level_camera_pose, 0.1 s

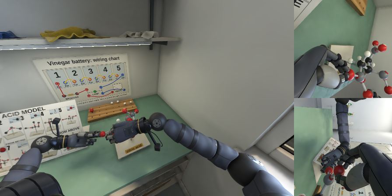R -151 399 295, -64 58 51, -71 -19 -68, 19, tips 16 31 124, 25 64 125, 6 64 126, -10 43 56, -22 42 51. L -262 456 335, 99 -13 1, -9 -74 -67, 1, tips 16 -40 123, 23 -54 124, 6 -58 125, -10 -41 62, -22 -39 57. Base. Head 22 33. Camera 590, 0 55 84, 100 0 0
R462600324436558551429481432019t500500500i500500500m500500500r500500500l500500500 L435614334599487501491426433001t500500500i500500500m500500500r500500500l500500500 B500500500 E500500

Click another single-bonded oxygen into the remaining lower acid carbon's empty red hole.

R462600324436558551429481432004t502529489i497485495m499484493 L435614333599487501491426433000t500498499m500505498r500500499l500499499 E499500
